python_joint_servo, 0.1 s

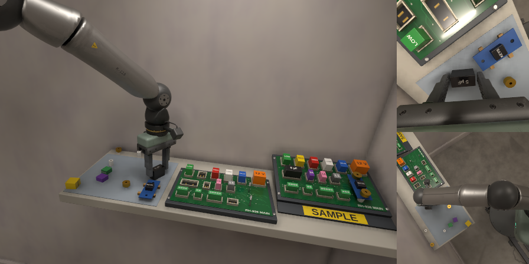R joints -10 44 -8 85 7 52 80, 631 53 29, -1 0 -100, -98 -19 1, 53. Torso joints 510. Base. Camera 323 -486 401, 61 70 -37, 77 -63 6
arm.servo_j([-0.176, 0.764, -0.132, 1.484, 0.115, 0.907, 1.389])
arm.gripper.move(0.053)
torso.move(0.510)
base.move(0.000, 0.000, 0.000)

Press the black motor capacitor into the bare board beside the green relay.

arm.servo_j([-0.176, 0.764, -0.132, 1.484, 0.115, 0.906, 1.389])
arm.gripper.move(0.017)
